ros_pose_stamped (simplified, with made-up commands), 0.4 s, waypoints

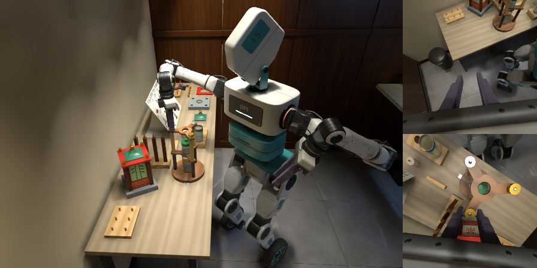R 374 -277 300, -2 2 -100, 38 92 1, 36. L 361 349 368, 25 -43 -87, -86 -50 0, 36. Base. Camera 1027 742 1060, -53 -64 -56, -76 65 -3
right_pose: {position: {x: 0.3745, y: -0.2767, z: 0.2995}, orientation: {x: -0.195, y: -0.981, z: -0.007, w: 0.009}}
right_gripper: {position: 0.0362}
left_pose: {position: {x: 0.3607, y: 0.3492, z: 0.3676}, orientation: {x: 0.837, y: -0.483, z: 0.224, w: 0.127}}
left_gripper: {position: 0.0359}
base: {forward: 0.0000, left: 0.0000, turn_left: 0.000}

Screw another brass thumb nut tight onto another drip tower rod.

right_pose: {position: {x: 0.3745, y: -0.2764, z: 0.2997}, orientation: {x: -0.002, y: -1.000, z: -0.005, w: 0.010}}
left_pose: {position: {x: 0.3607, y: 0.3493, z: 0.3679}, orientation: {x: 0.837, y: -0.483, z: 0.224, w: 0.127}}
